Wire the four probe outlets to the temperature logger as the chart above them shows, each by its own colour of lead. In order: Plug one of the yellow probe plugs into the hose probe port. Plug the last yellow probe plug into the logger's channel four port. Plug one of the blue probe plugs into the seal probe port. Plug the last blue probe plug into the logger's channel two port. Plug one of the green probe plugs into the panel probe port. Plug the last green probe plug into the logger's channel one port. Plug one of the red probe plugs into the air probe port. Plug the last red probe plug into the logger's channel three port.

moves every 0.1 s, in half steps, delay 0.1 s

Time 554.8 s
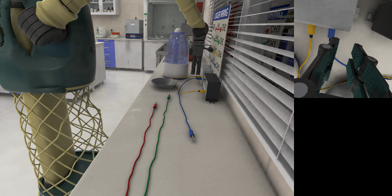C522 R570561511500600500465500406026e491424460

R463498399500536500500e472462454
R463496399500536500500
R463496399498534501500
R465496398499536503500
R469496398498536501500
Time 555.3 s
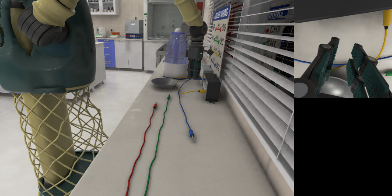C522 R559561483500600500436501423026e483414448

R469498398498536501500e474476457
R469496398500536500500
R468498397500536500500
R468496397498536501505
R469496398498536501500
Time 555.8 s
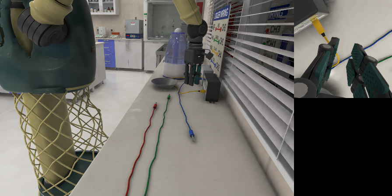C522 R550560454500600501413501450026e476408436

R472496399500536500510e477486458
R469498398498536501500e479488457
R468498397498536501513
R469496398498536501500
R469496398498536501515
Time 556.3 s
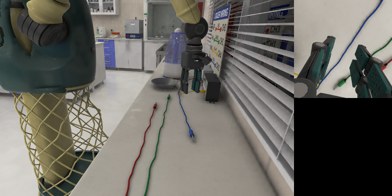C522 R542560425500600501401500483049e469404424

R470496400499536498500
R472498404499534498513e479496461
R474498412498532501500e482500464
R479498429498526501504e488500475
R488498457498516501500
